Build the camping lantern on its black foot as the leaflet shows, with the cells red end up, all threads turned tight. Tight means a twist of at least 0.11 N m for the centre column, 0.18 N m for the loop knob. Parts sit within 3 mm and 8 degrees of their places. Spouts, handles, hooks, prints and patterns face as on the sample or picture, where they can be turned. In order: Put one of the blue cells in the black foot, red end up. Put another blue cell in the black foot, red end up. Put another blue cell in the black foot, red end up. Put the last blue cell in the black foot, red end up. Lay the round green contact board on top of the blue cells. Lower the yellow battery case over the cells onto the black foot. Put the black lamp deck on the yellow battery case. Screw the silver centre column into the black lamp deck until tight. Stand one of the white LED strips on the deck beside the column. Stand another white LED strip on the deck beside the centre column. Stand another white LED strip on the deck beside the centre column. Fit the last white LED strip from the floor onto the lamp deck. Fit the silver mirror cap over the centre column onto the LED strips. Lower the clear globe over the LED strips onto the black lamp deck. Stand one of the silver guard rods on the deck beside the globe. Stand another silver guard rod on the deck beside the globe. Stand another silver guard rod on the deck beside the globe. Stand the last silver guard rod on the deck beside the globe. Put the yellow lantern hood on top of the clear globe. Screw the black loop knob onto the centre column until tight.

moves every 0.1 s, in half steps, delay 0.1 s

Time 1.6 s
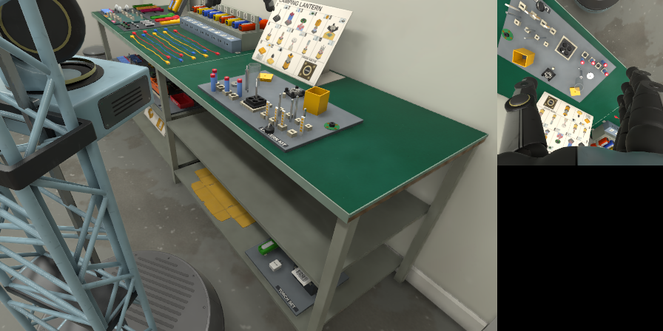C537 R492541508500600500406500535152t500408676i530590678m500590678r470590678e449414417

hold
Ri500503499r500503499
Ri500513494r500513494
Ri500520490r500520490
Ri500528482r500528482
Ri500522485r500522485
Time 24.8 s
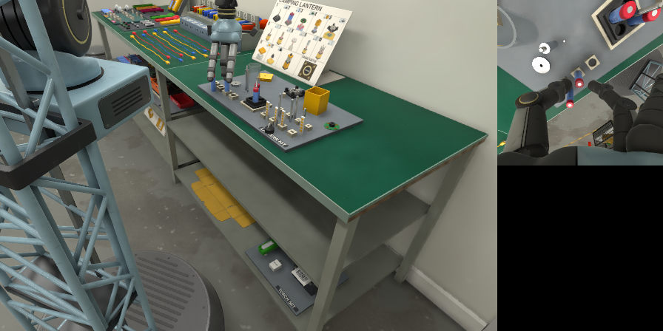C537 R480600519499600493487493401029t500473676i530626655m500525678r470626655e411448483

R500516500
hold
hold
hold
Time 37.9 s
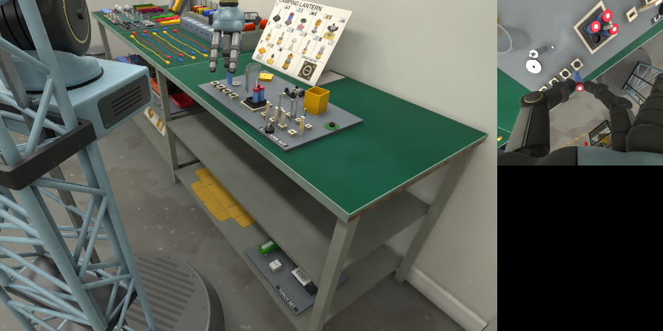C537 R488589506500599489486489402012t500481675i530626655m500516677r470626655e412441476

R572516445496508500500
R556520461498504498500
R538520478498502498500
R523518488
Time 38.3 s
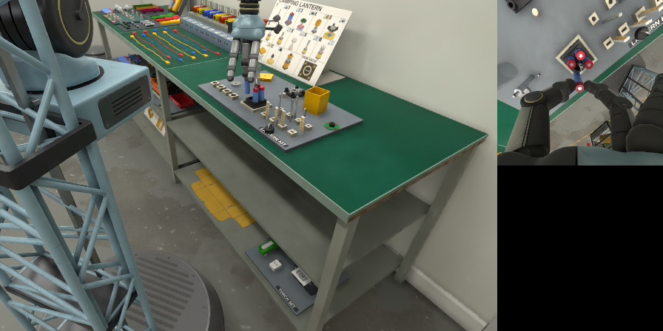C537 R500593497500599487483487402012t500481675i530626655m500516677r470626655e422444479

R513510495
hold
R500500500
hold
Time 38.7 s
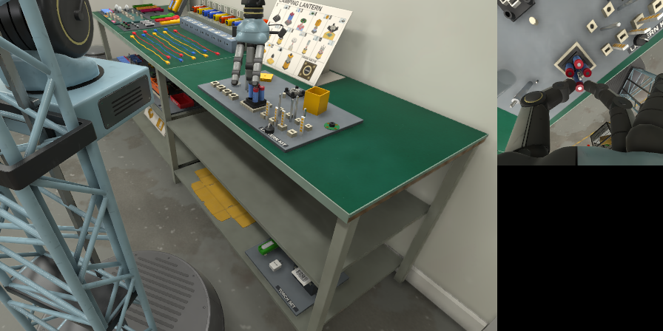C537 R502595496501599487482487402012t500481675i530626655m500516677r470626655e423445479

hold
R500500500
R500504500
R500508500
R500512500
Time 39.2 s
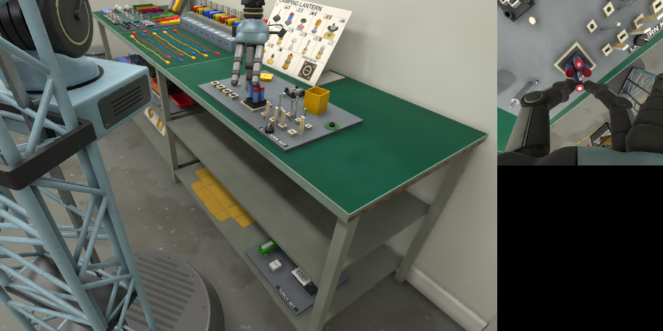C537 R502595496501599487482487402012t500481675i530626655m500516677r470626655e423446480

R500514500
R500516500
R500516500
R500516498
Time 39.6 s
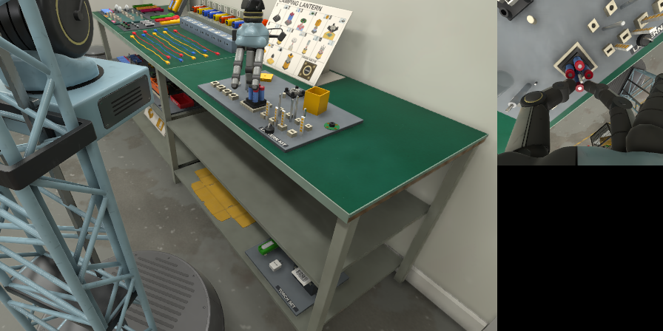C537 R502598497501599487483487402012t500481675i530626655m500516677r470626655e424447481

R500514498
R500514500
hold
hold
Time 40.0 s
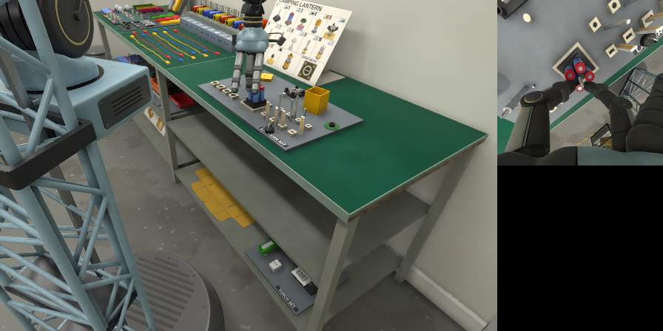C537 R502601496501599487482487402012t500481675i530626655m500516677r470626655e425449482

hold
Rt500492500m500508500
Rt500487500m500507499
Rt500486499
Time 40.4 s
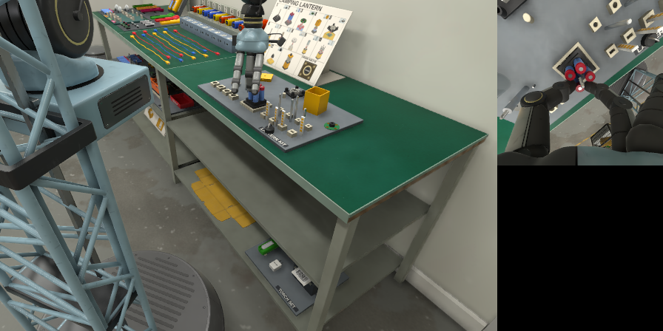C537 R502601496501599487482487402016t500479675i530626655m500518676r470626655e425449482

Rt500490500m500508500
Rt500499501m500504502
Rt500504501m500502502
Rt500505501m500499502
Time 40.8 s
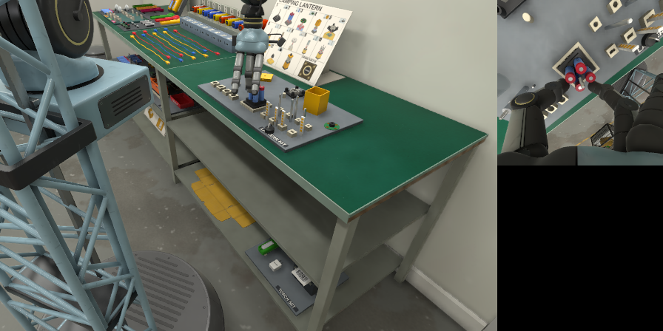C537 R502601496501599487482487402034t500468675i530626655m500526677r470626655e425449482

hold
hold
hold
R502486498t500482496i500498501m500519496r500498501
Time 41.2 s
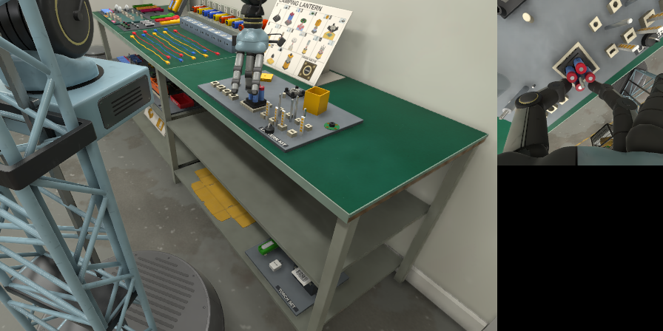C537 R502601496501599487482487402029t500473676i530626655m500525678r470626655e425449482

R504468496500498500500t500485491m500515491
R515448491500492500500t500491486i500499501m500509486r500499501
R528442483502486500500t500501485m500498485
R549448471502476500500t500506489m500493490
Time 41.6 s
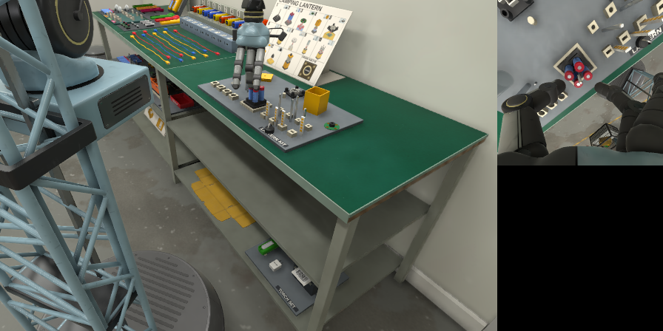C537 R504594495501599487486487402051t500461666i530625656m500536667r470625656e425443477

R566462458502466502500m500491495
R583484452504456502500t500504498m500491499
R594504447504452502500t500502500m500495500
R594518443504452500500t500503501m500496500
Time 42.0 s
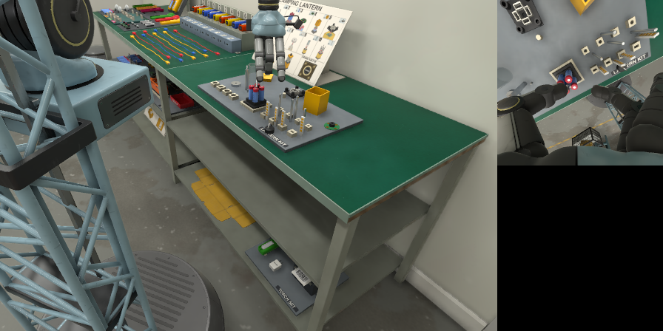C537 R518588487503599490512490401035t500468656i530625657m500526660r470625657e438439470

R590528447504454500500t500505502
R586534448504454502500t500500501i500499501m500496499r500499501
R586540448504456502500t500500501i500499500m500499500r500499500
R585542452506458503500t500502500i500500499r500500499
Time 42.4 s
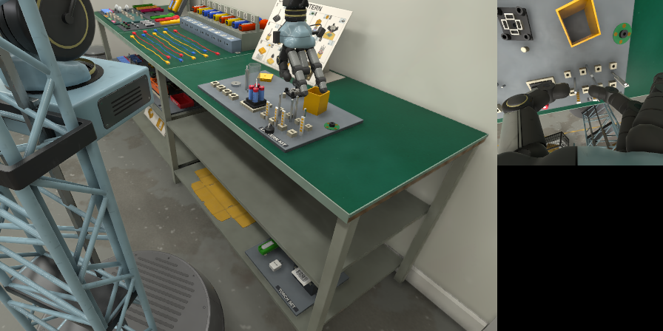C537 R537594477504600493545492411029t500471658i530624657m500523660r470624657e459442463

R581548452504458502500t500503499i500499501m500497499r500499501
R583552450504456502500t500503499i500501499m500502500r500501499
R577554453504460502500m500501500
R566548460504466502500
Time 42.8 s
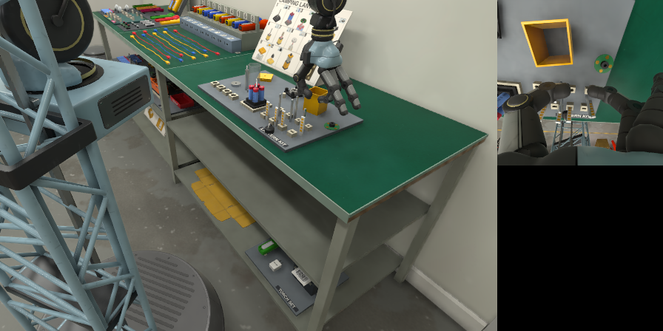C537 R555604467503600497570495429027t500473658i530624657m500523660r470624657e479449455

R549542471502474500500t500501500
R534534481502482500500
R519528488502490500500
R509524493
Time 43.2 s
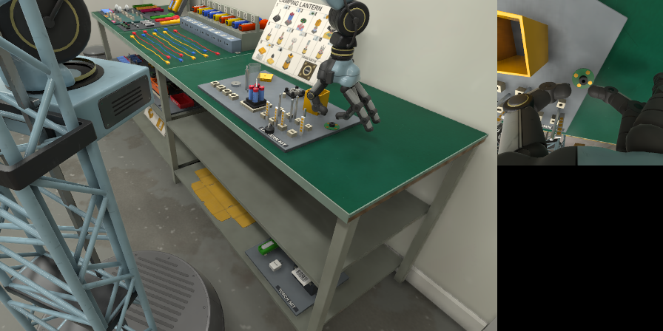C537 R565613461502600499582498442027t500473658i530624657m500524660r470624657e489455451

R502522498500498498500
R500520500
R500514500
R500508500
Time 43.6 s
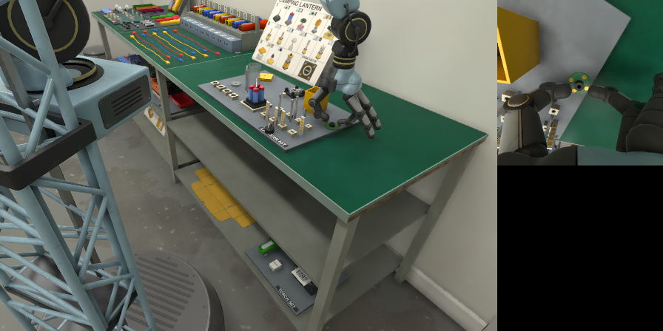C537 R565617461502600499582497443027t500473658i530624657m500524660r470624657e491458451

hold
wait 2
Rt500503500m500497500
R500500500t500505500m500496500
Rm500495500
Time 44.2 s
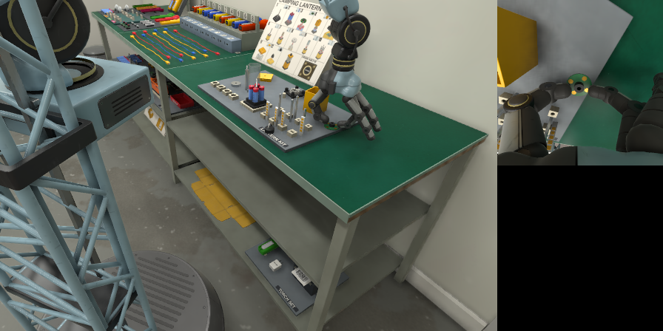C537 R565618461503600499582497443025t500474658i530624657m500522660r470624657e491458451

Rt500504500m500496500
Rt500503500m500496500
Rt500503500m500496500
Rt500503500m500496500
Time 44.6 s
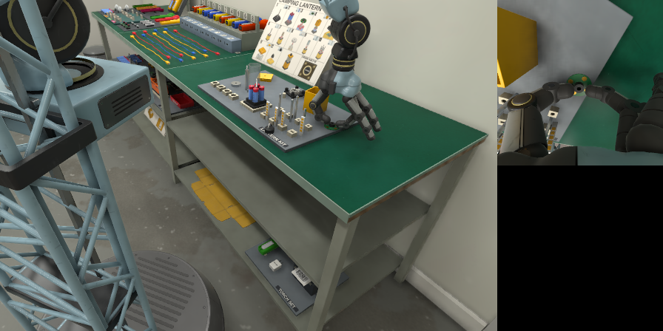C537 R565618461503600499582497443015t500479658i530624657m500517660r470624657e492458451

Rt500504500m500496500
Rt500499500m500500501
Rt500501499i500500501m500498499r500500501
R500494500t500502498i500497503m500496497r500497503
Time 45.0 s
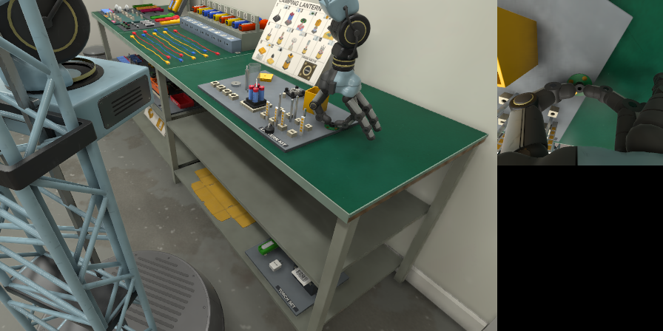C537 R565617461503600499582497443012t500480658i530624657m500516660r470624657e491458451

R500486500t500502498i500494505r500494505
R500480500t500503499i500493506m500495498r500493506
R500480500t500503499i500492506r500492506
R500482500i500492506m500495498r500492506
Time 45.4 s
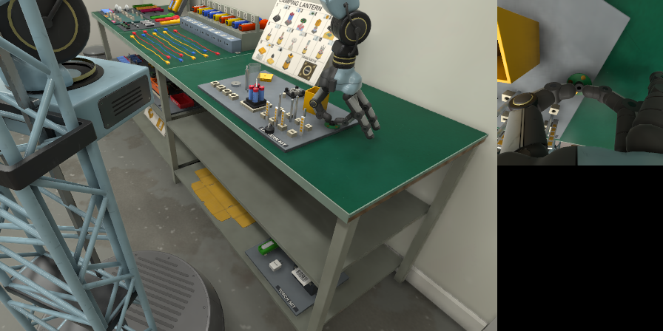C537 R565615461503600499582497443009t500481658i530619662m500514659r470619662e490456451

R500484500t500504498i500492506m500494498r500492506
R500490500t500505498i500492505r500492505
Ri500492505r500492505
Ri500492505m500493497r500492505
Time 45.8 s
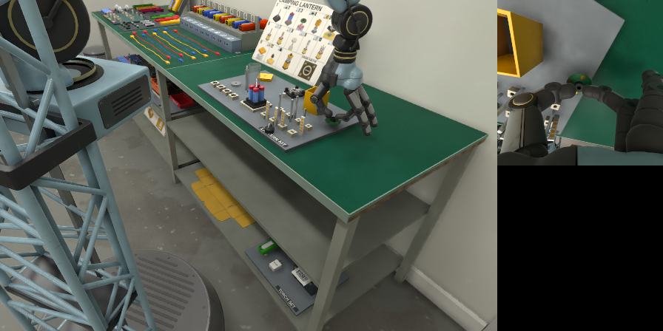C537 R565612461503600499582497443009t500481658i530609669m500514660r470609669e489455450

Ri500492505r500492505
R500496500i500492505r500492505
R498484500500498500500
R496468502500496500500
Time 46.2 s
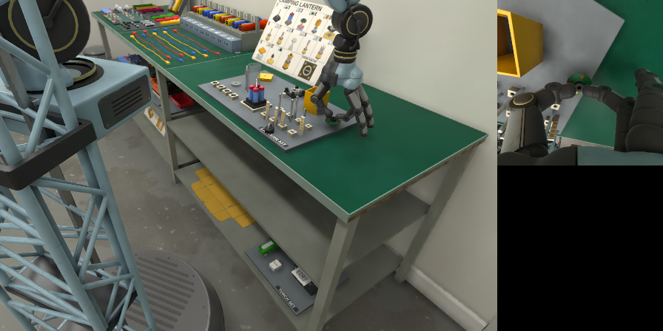C537 R565612461503600499582497443009t500481658i530600674m500514660r470600674e489454450

R483450510500488500500
R466440521500480500500
R440440536500472500500
R421446548498468500500
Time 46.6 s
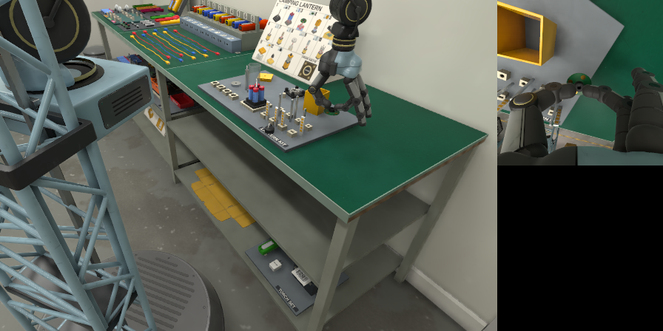C537 R558600465503600500589497454009t500481658i530598675m500514660r470598675e480445448

R408456555498466500500
R406462559498466502500
R404470559500468502500
R404474559500468502500
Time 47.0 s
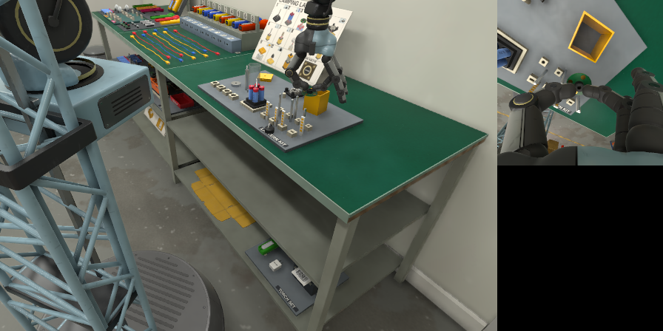C537 R541592475504600499597496474009t500481658i530598676m500514660r470598676e466435449

R402478558500468500500
R404480559500468500500
R408488557500468502500
R414492554500468502500
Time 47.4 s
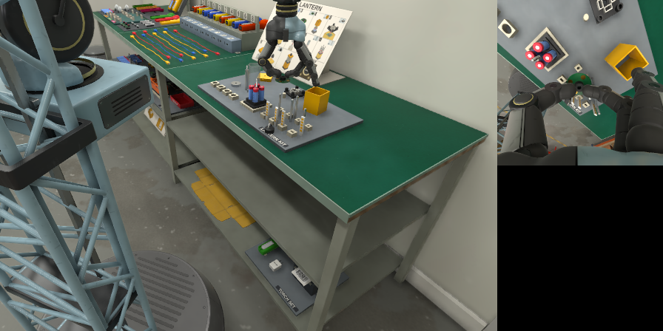C537 R521588487504600500600496497009t500481658i530598676m500514660r470598676e454429449

R429500543500470502500
R446506533500474500500
R468516519500482500500
R483520508500488500500
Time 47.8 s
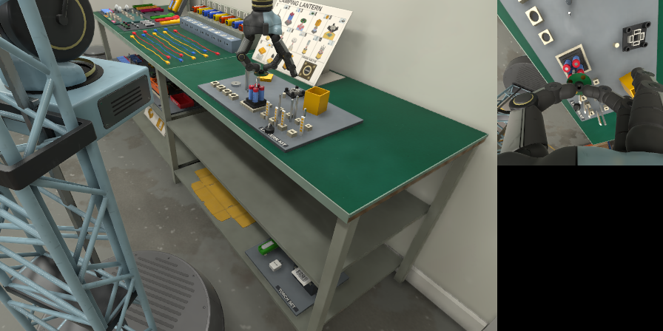C537 R508588495504600501598496517009t500481658i530598676m500514660r470598676e450428450

R494514503500494502500
hold
hold
hold
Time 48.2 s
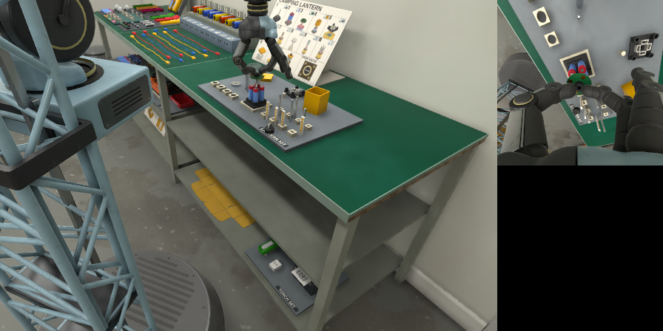C537 R506591496504600501598496521009t500481658i530598676m500514660r470598676e451429451

R500502500
R500504498
R500506498
R502508500
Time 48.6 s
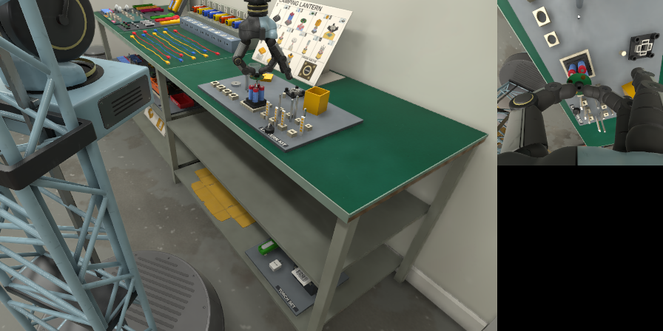C537 R506592495503600501598496521009t500481658i530598676m500514660r470598676e451429451

R502508500
R500508500500500498500
hold
R498502500
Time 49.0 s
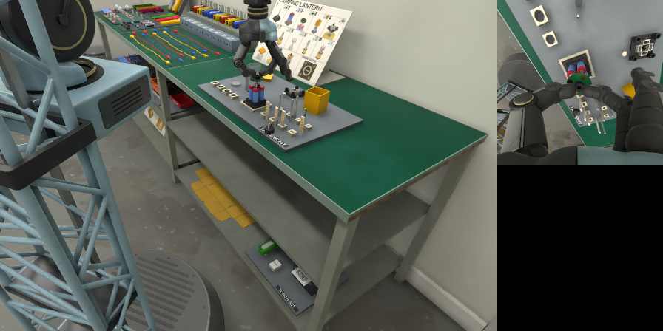C537 R506593496504600501598496521009t500481658i530598676m500514660r470598676e451430452

hold
hold
R500508500
R500516500
R500522500
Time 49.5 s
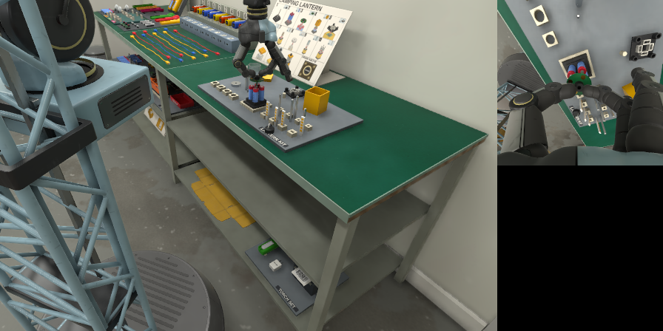C537 R506594496504600501598496521009t500481658i530598676m500514660r470598676e452431453

R500520500
R500518500
R500518500
R500512500
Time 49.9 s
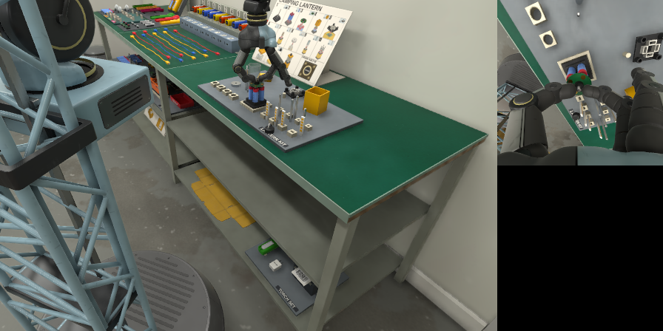C537 R506598496504600501598496521009t500481658i530598676m500514660r470598676e454433455

hold
hold
Rt500503499m500494497
Rt500501500m500498499
Rt500499500m500501500
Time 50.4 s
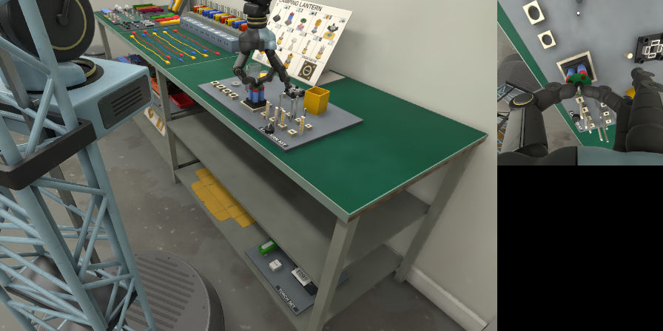C537 R506599496504600501598496521011t500481658i530598676m500515660r470598676e454433455

hold
Rt500498500
Rt500498500m500502500
Rt500496500m500504500
Rt500494500i500509495m500508500r500509495
Rt500491500i500515491m500510500r500515491
Rt500489501i500520487m500512500r500520487
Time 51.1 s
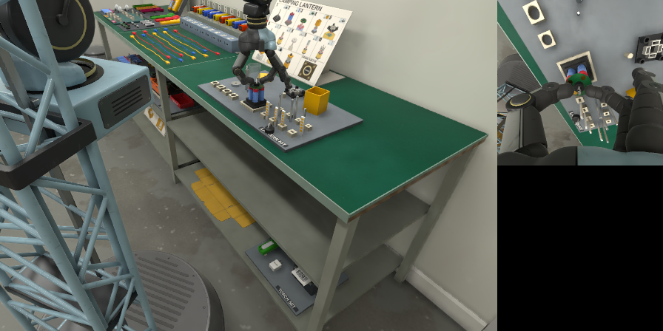C537 R506599496504600501598496521023t500475658i530605672m500521660r470605672e454433455

Rt500488500i500517487m500512500r500517487
Rt500488504i500511491m500512503r500511491
Rt500488509i500507494m500512508r500507494
Rt500488514i500505496m500508511r500505496
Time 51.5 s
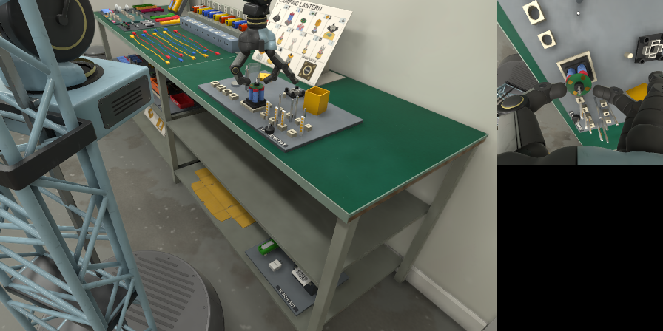C537 R506599496504600501598496521055t500460664i530622659m500538665r470622659e454433455

Rt500491512m500509512
Rt500495507
hold
Rt500497502
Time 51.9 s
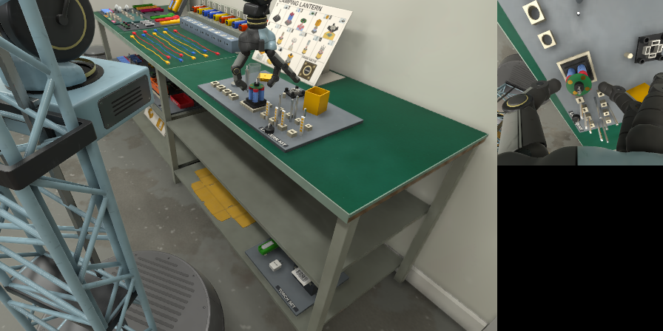C537 R506599496504600501598496521069t500452674i530625657m500545675r470625657e454433455

Rt500500499
Rt500502499
Rt500503498
Rt500502499
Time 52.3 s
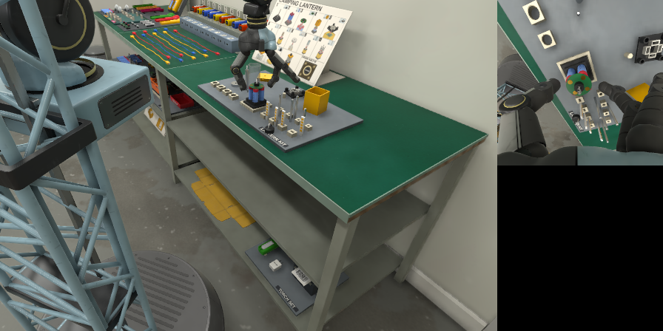C537 R506599496504600501598496521069t500452674i530625657m500545675r470625657e454433455

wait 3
R500498500
R500496500
R500486500
R502474498500498500500
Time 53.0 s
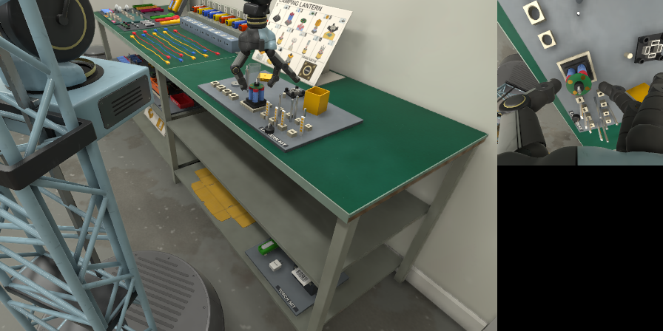C537 R506599496504600501598496521068t500453673i530625657m500545675r470625657e454433455

R512460497500492500500
R529456495500484502500
R557460492500478502500
R582468488500472502500
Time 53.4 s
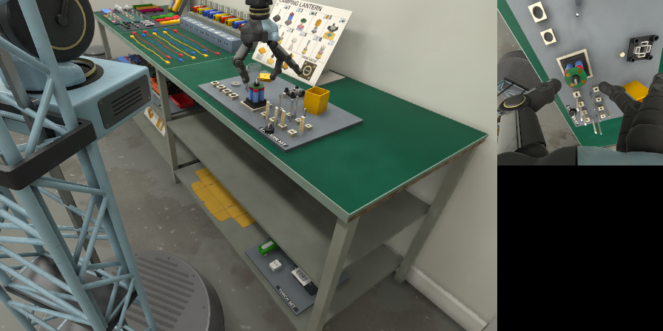C537 R510591495504600501596496529068t500453673i530625657m500545675r470625657e455429449

R606478485500468500500
R618488482500466500500
R623500480500464500500
R620506482500464500500
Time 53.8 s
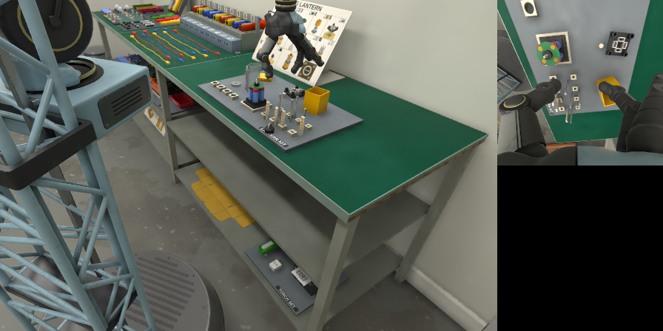C537 R532587492503600502587497550068t500453673i530625657m500545675r470625657e469434444

R606516483500468500500
R588526487500472500500
R559536492500476500500
R535540495500482498500
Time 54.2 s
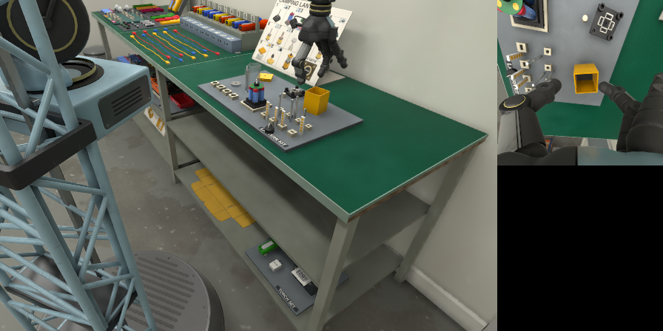C537 R553591489502600502573498568068t500453673i530625657m500545675r470625657e483443442

R514538499502492498500
R504532500
R500526500
R498522500500498500500
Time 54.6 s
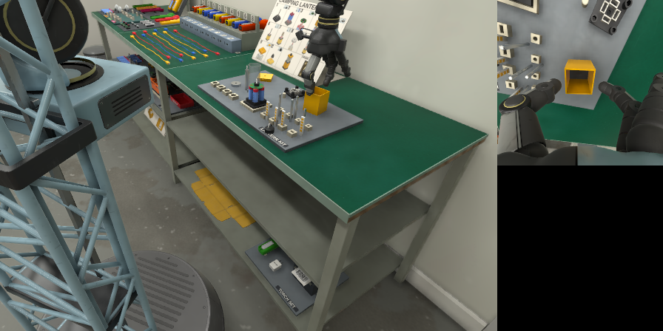C537 R556598489502600502569497572068t500453673i530625657m500545675r470625657e487447443

R498520500
R500518500
R500518500
R500518500
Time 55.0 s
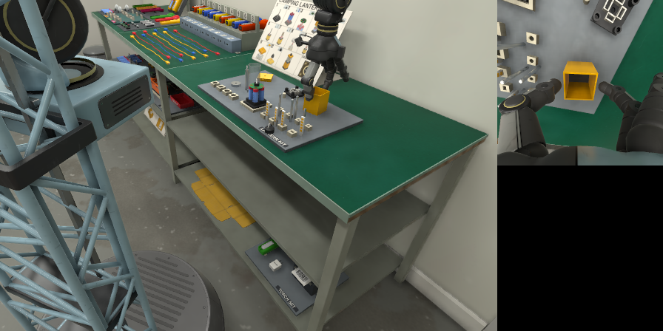C537 R556603489502600502568497573068t500453673i530625657m500545675r470625657e489449444

hold
R500504500
hold
hold
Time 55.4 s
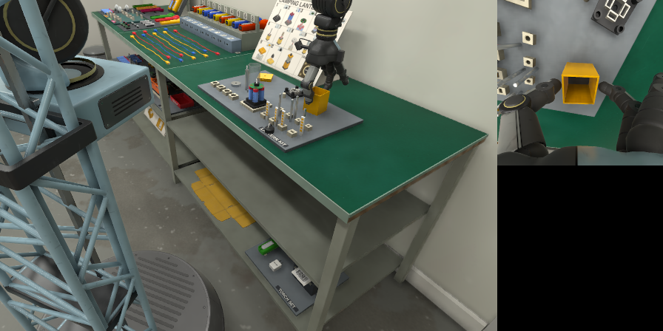C537 R556604489502600502568497573068t500453673i530625657m500545675r470625657e489450444

R500500500500502500500t500501497m500498497
Rt500505493m500495493
Rt500505492m500495492
Rt500505493m500496493
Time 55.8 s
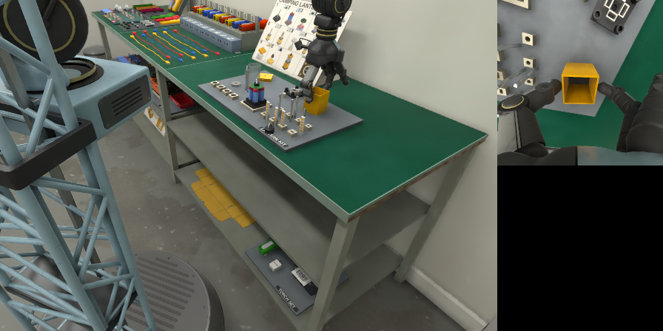C537 R556605489502600502569497572059t500457668i530625657m500540669r470625657e489450444

Rt500503495m500496493
Rm500496493
Rt500500503m500497501
Rt500502505i500497503m500492502r500496503
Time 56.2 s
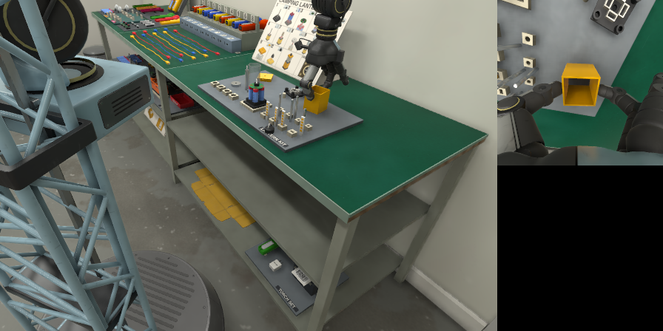C537 R556605489502600502569497572055t500459664i530625657m500538663r470625657e489450444

Rt500506504i500493506m500488501r500493506
R500498500t500508501i500493506m500487497r500493506
R500486500t500510497i500492506m500488494r500492506
R500474500t500511495i500492506r500492506
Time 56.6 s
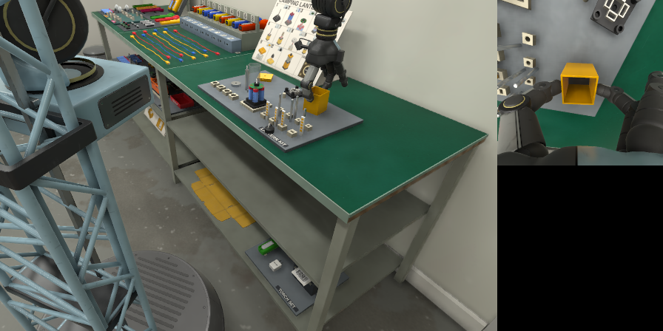C537 R556604489502600502569497572053t500459669i530617663m500535666r470617663e489450444

R500466500t500511494i500492506r500492506
R500470500t500510495i500492505r500492505
R500480500t500509496i500492505r500492505
Ri500493504r500493504
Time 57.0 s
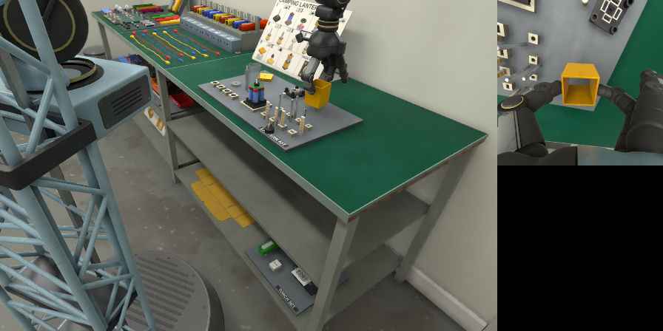C537 R556598489502600503569497572052t500461666i530607670m500536664r470607670e487446443

Ri500493504r500493504
hold
R498498500i500495503r500495503
R496486502
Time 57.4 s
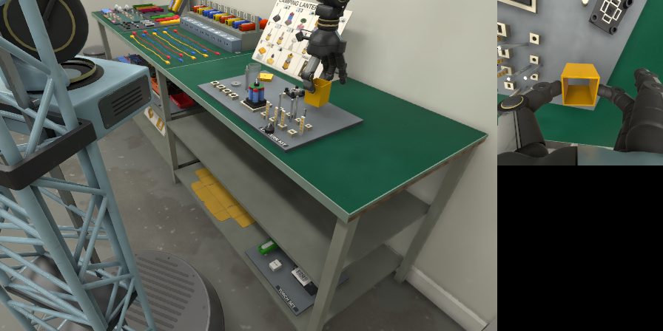C537 R556598489502600502569497572052t500460666i530601674m500536664r470600674e487446443

R492472501500502500500
R471454505500506500500
R447446509500508500500
R418442512500510500500
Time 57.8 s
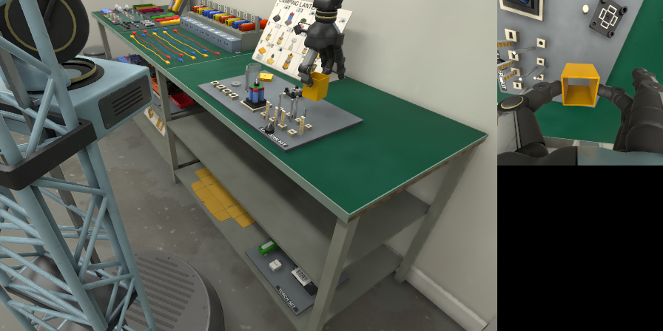C537 R550590490502600503571497570052t500460665i530599675m500536664r470599675e480440441

R398444514498510500500
R386448517498512500500
R382456518498512502500m500489497
R384468518500512502500
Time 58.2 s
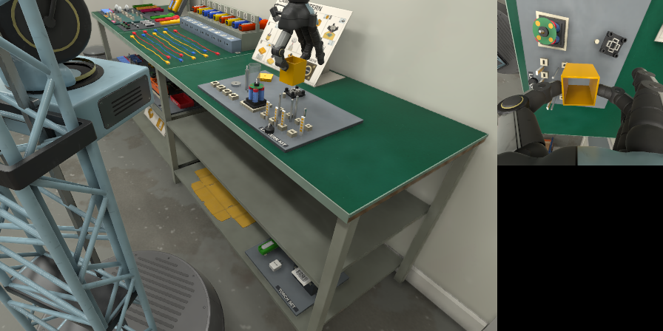C537 R528579493503600502577497564052t500460665i530599675m500536664r470599675e463428440

R392480515500510502500
R410496513500510502500
R433510511498508502500
R459526506498506502500
